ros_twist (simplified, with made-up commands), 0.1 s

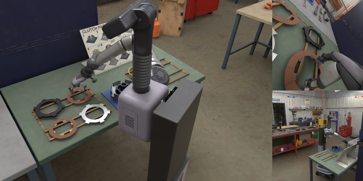R 538 -137 41, 0 0 -100, 73 69 0, 53, tips 13 6 104, 19 72 105, 5 72 105, -8 34 56. Base. Camera -307 620 928, 41 -67 -62, -84 -54 2

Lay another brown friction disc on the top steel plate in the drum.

twist: {linear: {x: -0.004, y: -0.002, z: -0.039}, angular: {x: 0.00, y: 0.00, z: 0.00}}
gripper: {position: 0.053}
thumb: {thumb_x: 0.000, thumb_y: 0.000, thumb_z: 0.000}
index: {index_x: 0.000, index_y: 0.000, index_z: 0.000}
middle: {middle_x: 0.000, middle_y: 0.000, middle_z: 0.000}
ring: {ring_x: 0.000, ring_y: 0.000, ring_z: 0.000}
cmd_vel: {linear: {x: 0.000, y: 0.000}, angular: {z: 0.00}}
